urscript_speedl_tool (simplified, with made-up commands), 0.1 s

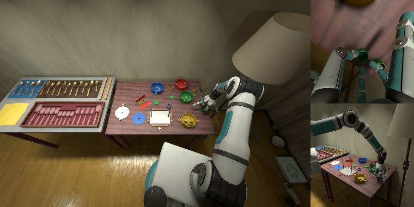R 451 907 544, -9 100 -3, 32 6 95, 39, tips 0 -27 147, 111 -36 131, 16 22 147, -16 22 147, -112 -37 129. Base. Camera 968, 0 84 54, 100 0 0

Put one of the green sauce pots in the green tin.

speedl(in_tool([-0.002, 0.002, 0.031, 0.00, 0.00, 0.00]), a=5)
rq_move(183)
set_thumb([0.000, -0.043, 0.008])
set_index([0.000, 0.000, 0.000])
set_middle([0.020, 0.030, 0.000])
set_ring([-0.032, 0.034, 0.000])
set_little([0.000, 0.000, 0.000])
set_base([0.000, 0.000, 0.00])
